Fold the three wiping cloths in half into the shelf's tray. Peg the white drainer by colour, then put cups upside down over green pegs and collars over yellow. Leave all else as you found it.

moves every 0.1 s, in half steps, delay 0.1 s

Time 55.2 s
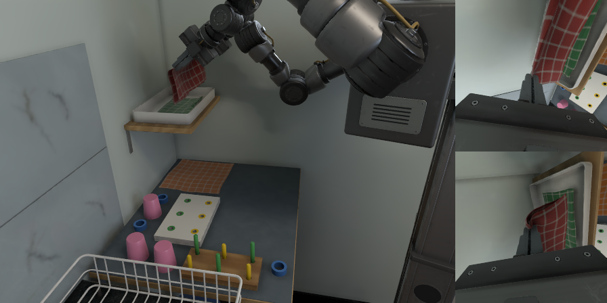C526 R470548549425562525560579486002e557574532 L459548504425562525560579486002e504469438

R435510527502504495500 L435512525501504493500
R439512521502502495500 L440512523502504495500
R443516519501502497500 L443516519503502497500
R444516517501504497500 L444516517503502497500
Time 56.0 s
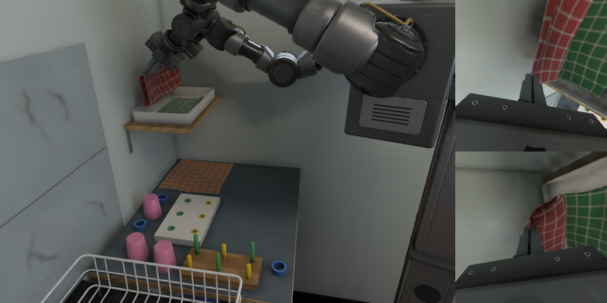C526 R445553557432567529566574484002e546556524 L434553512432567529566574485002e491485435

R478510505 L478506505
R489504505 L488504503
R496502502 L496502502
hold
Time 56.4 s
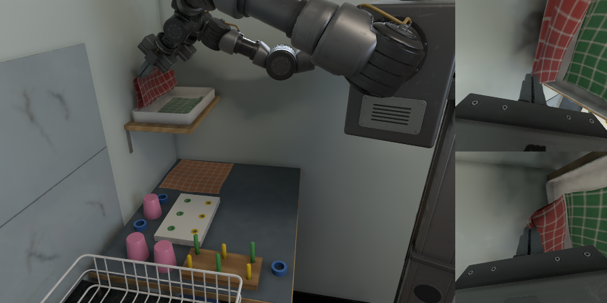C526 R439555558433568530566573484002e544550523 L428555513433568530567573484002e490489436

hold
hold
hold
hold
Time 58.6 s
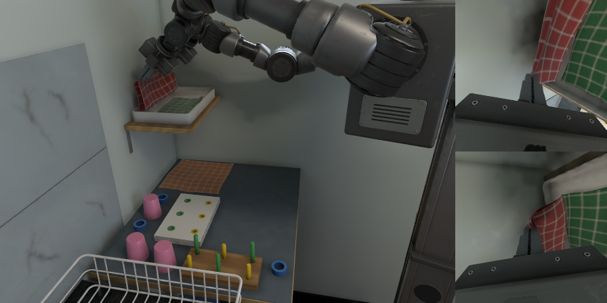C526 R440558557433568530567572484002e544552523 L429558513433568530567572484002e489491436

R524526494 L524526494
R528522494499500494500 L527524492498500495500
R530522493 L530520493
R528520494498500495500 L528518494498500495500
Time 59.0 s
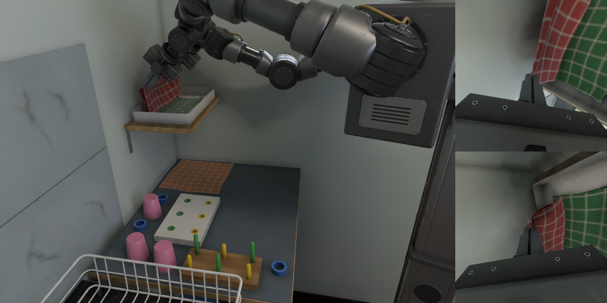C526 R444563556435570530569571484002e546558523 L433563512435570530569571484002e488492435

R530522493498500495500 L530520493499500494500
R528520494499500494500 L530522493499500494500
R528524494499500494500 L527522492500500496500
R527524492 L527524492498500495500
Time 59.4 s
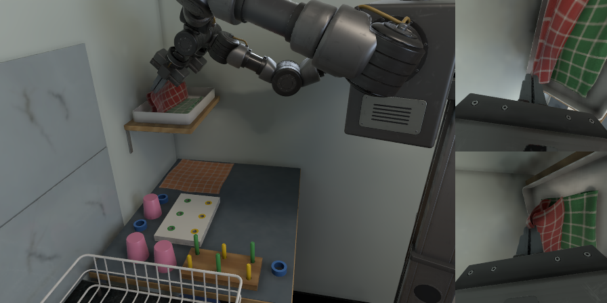C526 R450567555438572529571568483002e549564524 L439567511438573529571568483002e487493434

R528524494498500495500 L527524492498500495500
R528522494499500494500 L528524494498500495500
R526522495499500492500 L526524495499500494500
R524524494499500494500 L524522496499500494500
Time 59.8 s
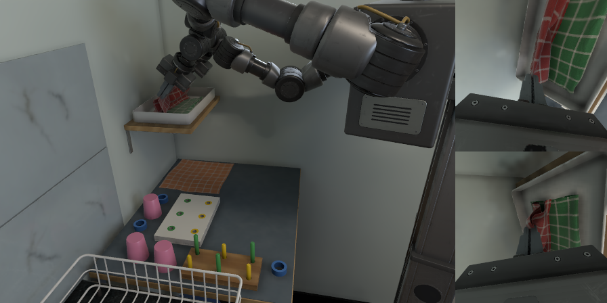C526 R455572554440575529574565483002e552569525 L444572509440575528574565483002e487494434

R524524494497500493500 L524522494499500492500
R524524494497500493500 L524522494499500492500
R522520495499500492500 L522522495499500492500
R520520495499500492500 L520520495498500495500
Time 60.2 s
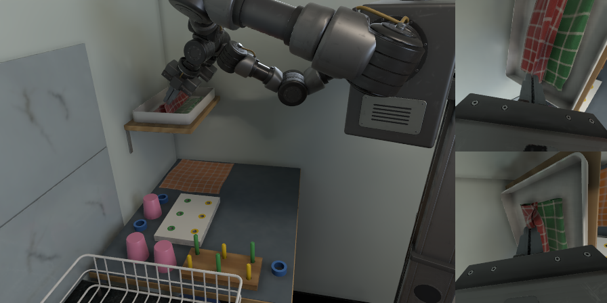C526 R460577553444578528576562482002e555573527 L449576508444578528577562482002e486496434

R518520496499500494500 L520520495498500495500
R518520496498500495500 L518518496499500494500
R516518497 L516518497499500494500
R514514498498500496500 L514516496
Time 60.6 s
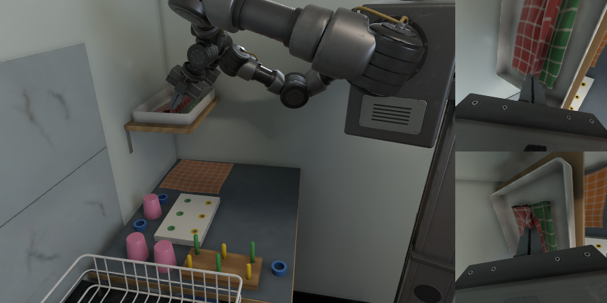C526 R463581552447580527579558482002e557575528 L453580507447580527579558482002e485497434

R514514496500500496500 L514514496498502496500
R510510498500500496500 L510510498
R506508499 L506506499499500498500
L504504498
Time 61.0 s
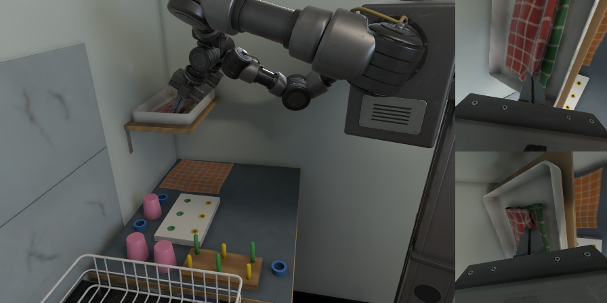C526 R466583551449582527580556481002e558577529 L455583507449582527580556481002e485499434

hold
hold
hold
R499496498 L498496501
R497492499501500502500 L496494502501500502500
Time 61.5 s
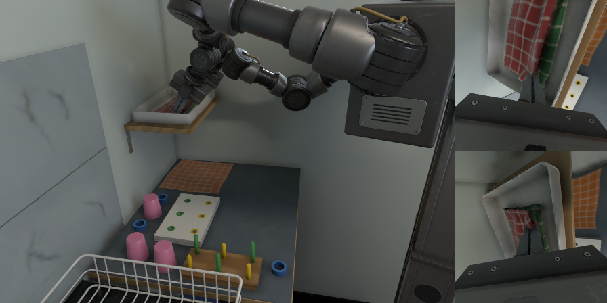C526 R466584551449582527581556481002e558578529 L455584507449582527581556481002e485499434

R492486501501500506500 L492488501501500506500
R488480503502500510500 L490482502502500510500
R484474503501500513500 L484474503503500512500
R481468502502500514500 L480468505504500514500e508480503
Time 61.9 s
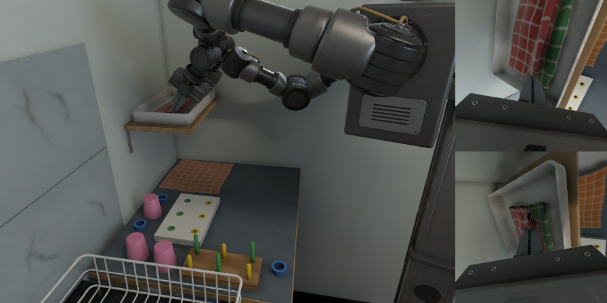C526 R464581552446579527578560482002e558577528 L454581507446579527578560481002e485498434

R476462504504500518500 L474462505503500516500
R472458506505500520500 L470458507505500520500
R467456509506502524500 L467454509506500524500
R462454508507502525500 L463452510507500525500
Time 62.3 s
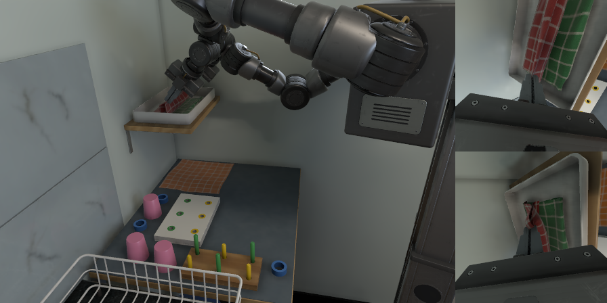C526 R460573553437572529570569483002e557576526 L448574508437572529571569483002e487494434

R462452508507500525500 L460452509505500526500
R462450508506500528500 L459452507506498528500
R460452509507500530500 L460454509506500528500
R462456508507500530500e494500483 L463456510507500530500
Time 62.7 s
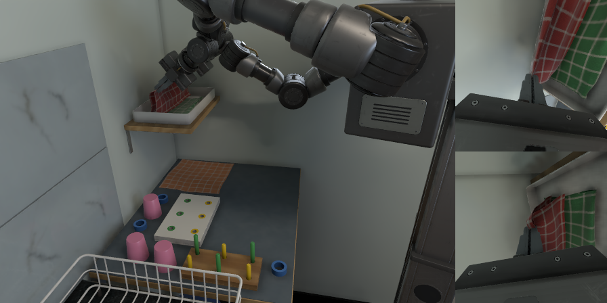C526 R452564554425558532557581486002e554574522 L441564510425558532557581487002e488492435

R465462509506500528500e501504493 L465460509507500530500
R469468510508500527500e503506503 L468466508508500527500e496512500
R475472507506500524500e504506505 L475472507506500524500e492516497
R482478504505500520500e505506506 L480480505504500518500
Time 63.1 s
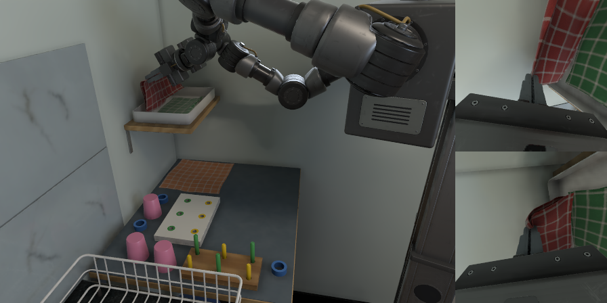C526 R445557556416542535541591490002e554574520 L434557512416542534541591490002e488492436

R487484501502500514500e503504507 L487486501503500512500
R492492501e504502509 L492490501501500508500
R497496499502500504500
R500498500
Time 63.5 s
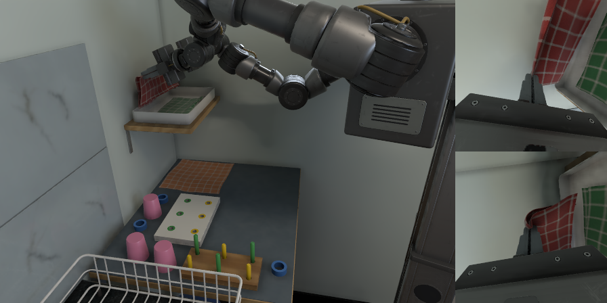C526 R442554556413534535534594492002e555575522 L431554512413534535534594492002e488494436

hold
hold
hold
hold
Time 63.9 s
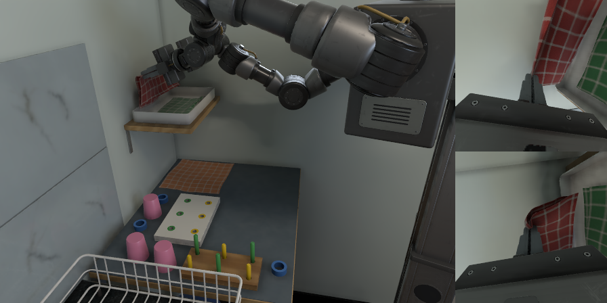C526 R442554556413534535533594492002e555575522 L431554513413534535534594492002e488494436

hold
hold
hold
hold
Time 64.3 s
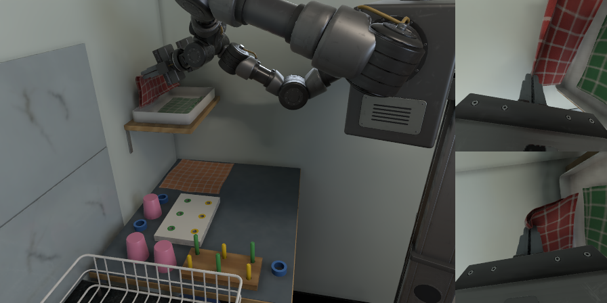C526 R442554557413534535533594492002e555575522 L431554513413534535534594492002e488494436

hold
hold
hold
hold
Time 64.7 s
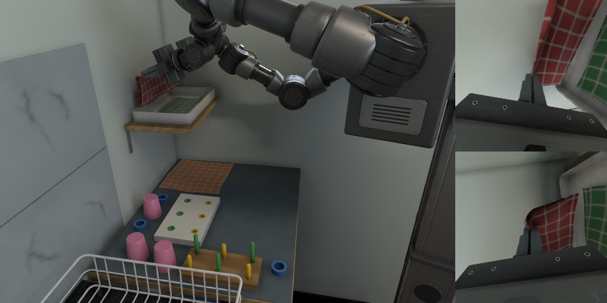C526 R442554557413534535533594492002e555575522 L431554513413534535534594492002e488494436

hold
hold
hold
hold
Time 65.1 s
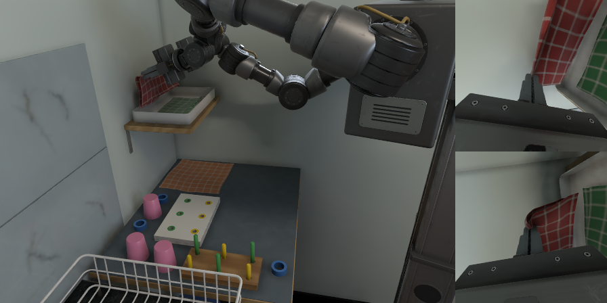C526 R442554557413534535533594492002e555575522 L431554513413534535534594492002e488494436

hold
hold
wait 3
R498500501 L502502499
R496502500 L502504499
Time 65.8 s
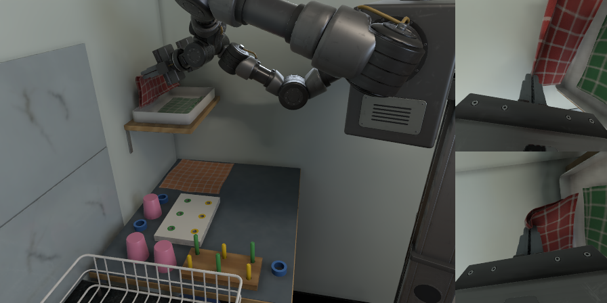C526 R442554557413534535533594492002e555575522 L431554513413534535534594492002e488494436

R494506501 L501508497
R489512500500498500500 L501512497
R485516500499498498500 L501516497
R480520500 L502520499502500499500
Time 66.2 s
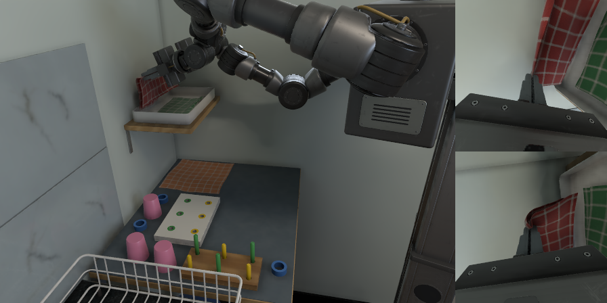C526 R441555557413534535533594492002e554575522 L431555512413534535534594492002e488495436

R478522501499500498500 L504524498501500497500
R481524502 L504526498e490522498
R485522500499500498500 L507524497498500496500e489524496
R491524500500500496500 L509522496498500496500e489524494
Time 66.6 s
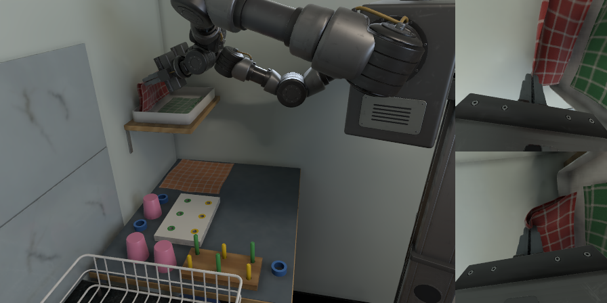C526 R437559557413535534535593492002e553572521 L432560512413535535535593492002e487498436

R497526499499500492500 L514522496499500494500
R504524498499500492500 L516520497499500494500
R512520497497500493500 L518516496499500492500
R522512495499500492500 L518512496498500490500
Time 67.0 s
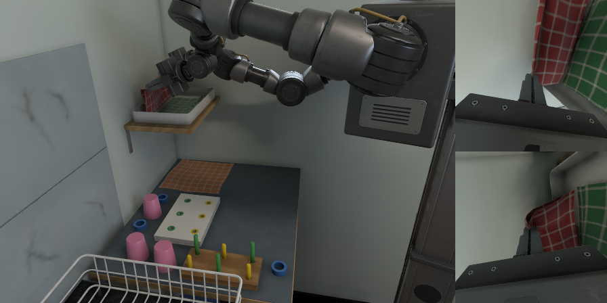C526 R436565557415539534539592491002e553572521 L434565511415539535538592491002e485502435

R531506495498500490500 L517510494498500490500
R532504494498500490500 L515508495498500490500
R532502494498500490500 L515508495499500492500
R532506492498500490500 L517508494498500490500
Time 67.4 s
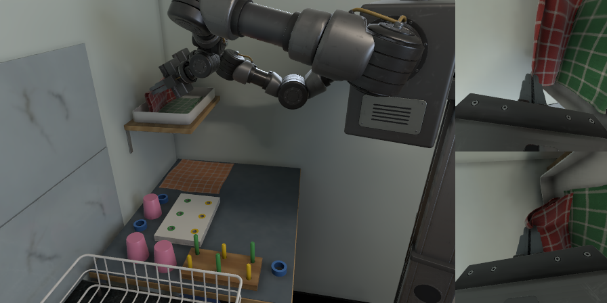C526 R441567556417545533544589490002e554575521 L437567510417545534544589490002e484502435

R532508494498500490500 L519512494497500488500
R532510494497500488500 L519512494497500488500
R532512494496500486500 L520514495497500488500
R530514493496500486500 L522514495496500486500
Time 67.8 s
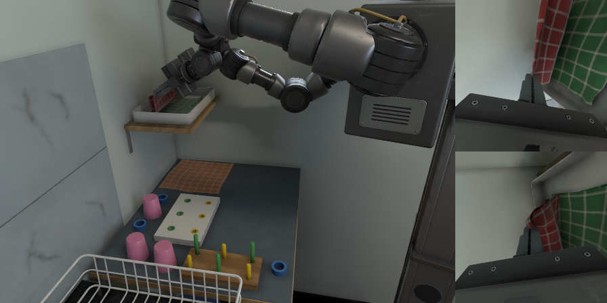C526 R447568554420551532550586488002e557578522 L441569509421551533550586488002e484501434

R530518493498500486500 L522516495495500485500
R530520493497500484500 L522518495495500485500
R528520494496500482500 L520518495497500484500
R526520495495500480500 L520520495496500482500
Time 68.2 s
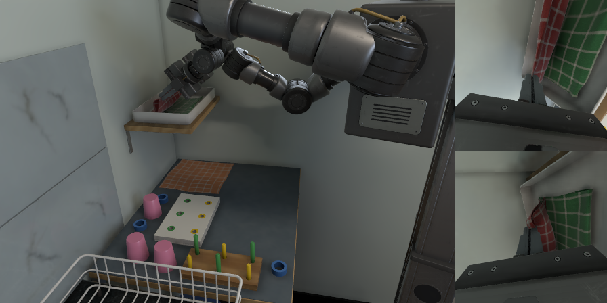C526 R453572553426559531558580487002e558579524 L445572508426559532558580486002e484502433

R524522494495500480500 L520522495495500480500
R524524494495500480500 L520524495495500480500e499500498
R524526494495500480500 L520522495495500480500
R523524496495500480500 L518520496495500480500
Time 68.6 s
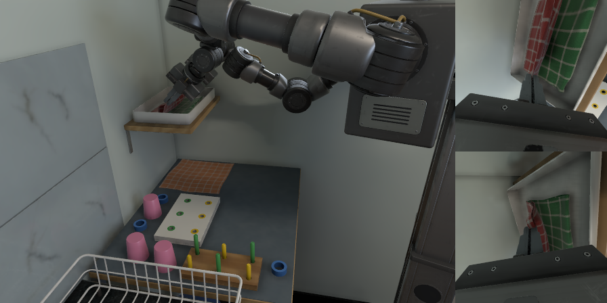C526 R458576552434569529568572484002e558579526 L449577507434569530568572484002e483502433

R520522495494500483500 L518520496496500482500
R518522496495500485500 L515520495495500485500
R517520494496500486500 L515518495496500486500
R518516496499500487500 L514514496497500488500
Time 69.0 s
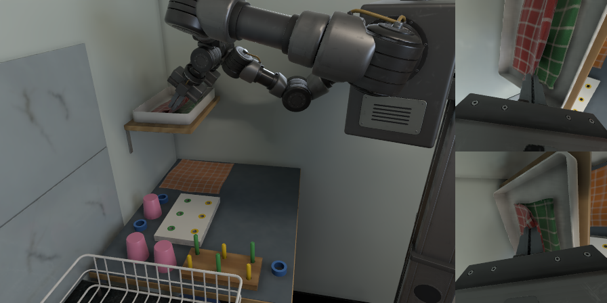C526 R462581551443577527576563482002e558578527 L452581507443577528576563482002e483503432

R518510496498500490500 L514512496499500492500
R516506497499500492500 L514508496499500494500
R512504497 L512504497
R507502497 L508502499498500496500
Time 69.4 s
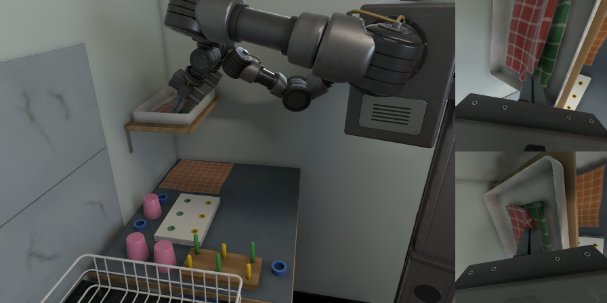C526 R465583550448582526580557481002e559578528 L455583506448581527580557481002e482505432

R505502498499500498500
hold
hold
hold
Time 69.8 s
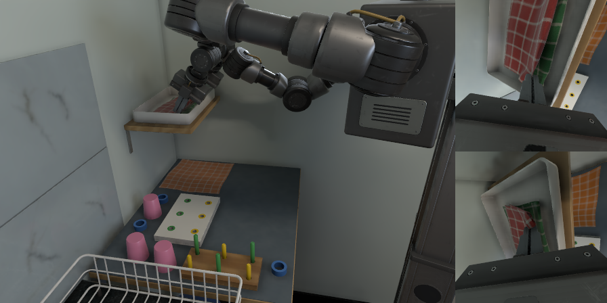C526 R466583550449582526581556481002e559579529 L456584506449582526581556481002e482505432

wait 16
R502500499500500500514 L500500500500500500514
hold
hold
hold
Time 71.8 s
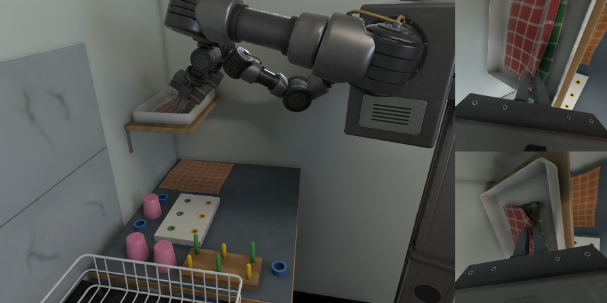C526 R467584550449582526581556481016e559579529 L456584506449582526581556481016e482505432

hold
R502496499 L504496498
R504490498 L505490498
R510478498499500503500 L510478498501498502500
R516468497500500504500 L515468495500498504500
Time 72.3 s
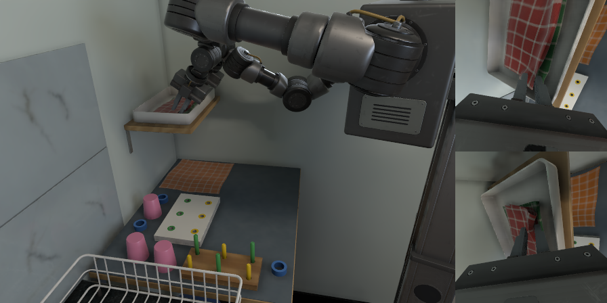C526 R467583550449582526581556481016e559579529 L456583506449582526581556481016e482504432

R522458495498498505500 L522458495
R524452494498498505500 L524450496498498505500e519452507
R530450493498498505500 L529450496498498505500e528440514
R537456494499498507500 L537454494499498507500e535434519
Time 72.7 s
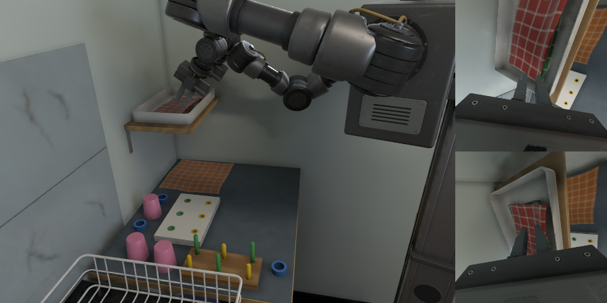C526 R470575549446581524579558481016e560578531 L460575505447581526579558482016e484498432

R549470497499496512500 L552470494497496508500e545438530
R562484496497494517500 L564482495497496512500e559438548
R572496498497494517500 L572496494497496512500e569448559
R574500499497494517500e550560488 L574500493497496512500e571454560
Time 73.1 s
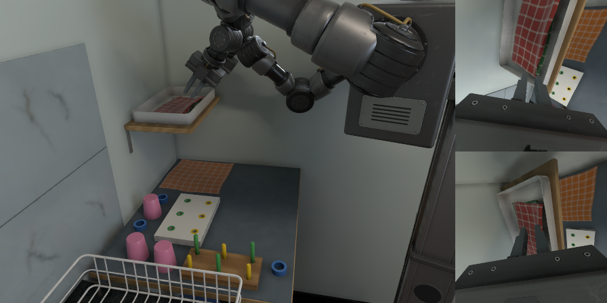C526 R479569548440576522575564483016e564583534 L469569504441578523576563483016e493485438

R565504497496494515500e545554482 L565502493498496510500e565470556
R553504496497494512500e537544481 L552502494498496510500
R533504496500496509500e525528488 L535502495
R521504497500498504500e518518492 L521502497499498503500e530490523
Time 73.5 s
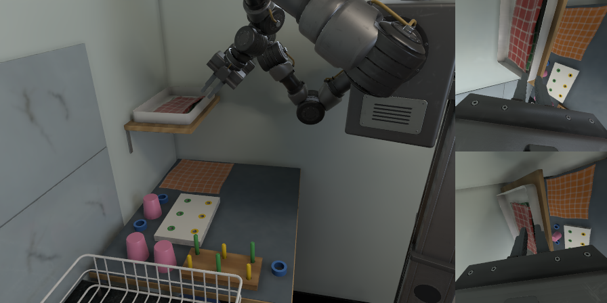C526 R493569547431570517568572484016e573593531 L482569502435573521571568484016e505479448

R509502500499500503500 L510502498
R504500500
hold
hold
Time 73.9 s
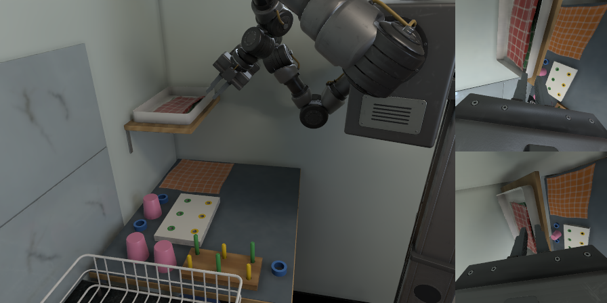C526 R496569547429568517566573484016e576596530 L485569502434572520570569484016e509477451

hold
R500506500 L501504502
R503512501499500498497 L503512503500500500497
R505524502500500496500 L505524502499500498500
R508536503500500496500 L508536503500502496500
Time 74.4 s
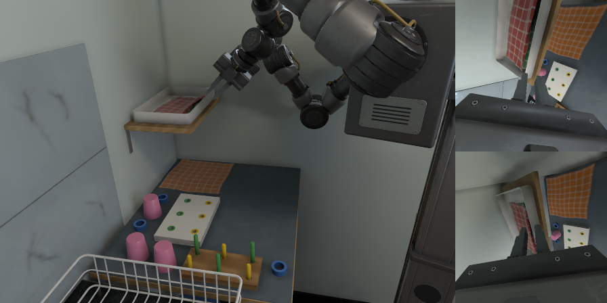C526 R496570547429568517566573484016e576596530 L485570502434572520570569484016e509478452

R511552504499500494500 L511552504502502495500
R513564505497500493495 L513564505501504493495
R516578506499500492500 L519580507501504493500e488554523
R519590507498500490500 L519590509502504490500e489562525
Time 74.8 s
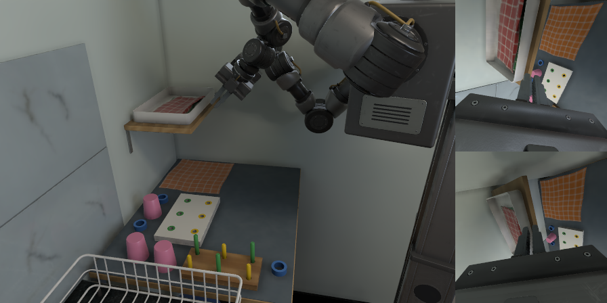C526 R498579548432571516569570483007e581600527 L487580503436574521573567483006e507485455

R519600509498500490500 L522600510502504490500e484576523
R520606511497500488494 L520606511501504488494e465598509
R514612511499500487500 L515610513503504488500e461608502
R508610514500500485500 L507610515503504488500e457612489
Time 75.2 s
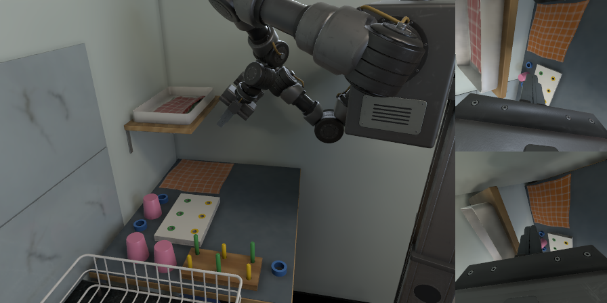C526 R502599550437576514574565482000e589608519 L491599505442578523576562482000e503500459

R501612517499502483500 L499612518504506485500e453620475
R496610520499502483500 L494610520504506485500e456620465
R490608522499502483500 L487608525506504484500
R488606523501502482500 L486608526504504485500
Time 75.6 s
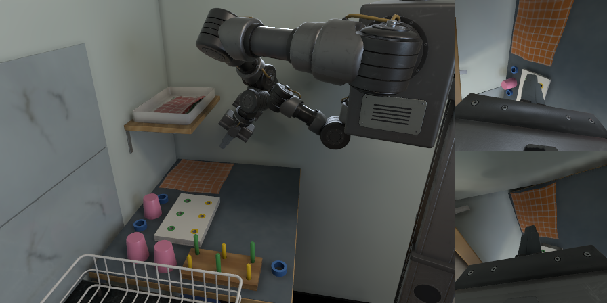C526 R502621553446583514581556481000e591610512 L492621509451583527581555481000e495523455

R487604524501504484500 L483604525504504485500
R488598523500502485500 L485598524504506485500e495588474
R489588520500502485500 L486588522506506484500
R490576518500502487500 L486578517505504487500
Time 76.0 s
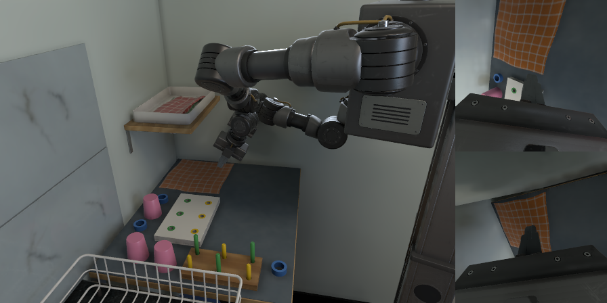C526 R500642557456588514586546480000e588608511 L489642514460587529586546480000e493541451

R489564514500502491500 L487564515505504491500
R488556512499500494500 L489554514502502495500e513556490
R487550510 L490550511500502496500
R486548508499500498500 L487548506500500496500
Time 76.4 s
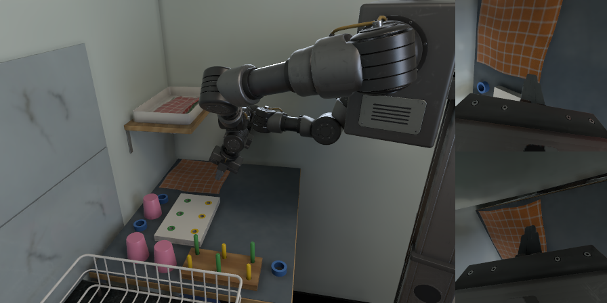C526 R497656560463592514589540479000e584605513 L486656517467589532589541479000e495553448

R485544505499500498500 L485544507500500496500
R486538504498500496500 L486538504
R491528504 L491526504
R495518504 L496518502
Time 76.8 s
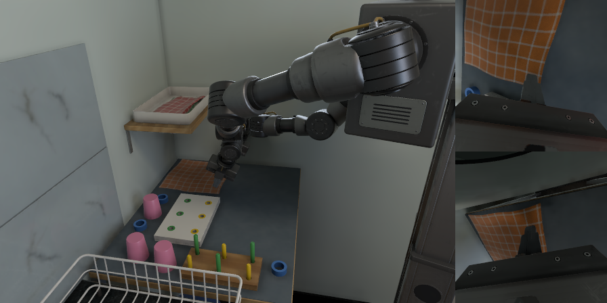C526 R495664561464592514590538479000e579602515 L483664518469590532590538479000e499561449

L498508501
hold
hold
hold
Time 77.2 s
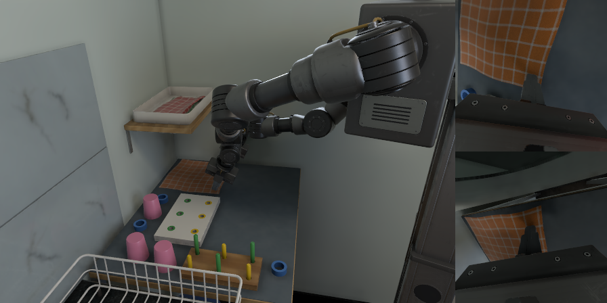C526 R494668562465593513590537479000e578601516 L482667518469590532590538479000e500563449

hold
R500502500 L500502500
R500504500
R500504500 L502504499
R500504500 L502504499
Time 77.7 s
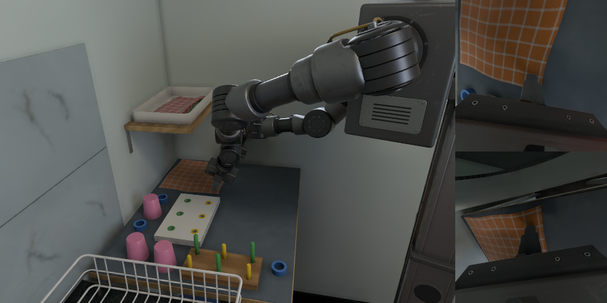C526 R494668562465593513590537479000e578601516 L482667518469590532590538479000e500564449

R500506500 L502506499499500498500
R500506500
L502504499
hold
